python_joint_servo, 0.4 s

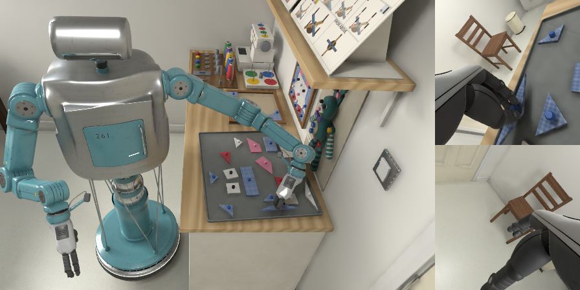R joints 12 26 -26 128 5 -88 36, 423 -185 47, 0 0 -100, 100 0 0, 96, tips 15 -12 123, 21 106 124, 4 106 125. L joints 18 62 -2 63 97 -75 -77, 421 548 46, 0 0 -100, -66 75 0, 7, tips 15 -33 125, 24 -55 126, 7 -55 125. Torso joints 311. Base. Camera 1007 38 986, -69 28 -67, 32 95 6
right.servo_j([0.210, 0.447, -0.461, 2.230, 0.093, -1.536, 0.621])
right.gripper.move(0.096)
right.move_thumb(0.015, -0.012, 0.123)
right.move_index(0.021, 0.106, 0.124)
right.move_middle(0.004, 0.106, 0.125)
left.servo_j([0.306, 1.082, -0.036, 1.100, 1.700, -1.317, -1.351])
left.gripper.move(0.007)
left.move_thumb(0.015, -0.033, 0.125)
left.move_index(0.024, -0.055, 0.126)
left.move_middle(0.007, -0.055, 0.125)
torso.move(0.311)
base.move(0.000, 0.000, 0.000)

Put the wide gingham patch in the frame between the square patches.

right.servo_j([0.208, 0.448, -0.462, 2.228, 0.092, -1.532, 0.622])
left.servo_j([-0.236, 1.067, 0.450, 1.461, 1.627, -1.168, -0.989])
left.gripper.move(0.000)
left.move_thumb(0.015, -0.038, 0.123)
left.move_index(0.023, -0.052, 0.125)
left.move_middle(0.006, -0.053, 0.124)
torso.move(0.312)
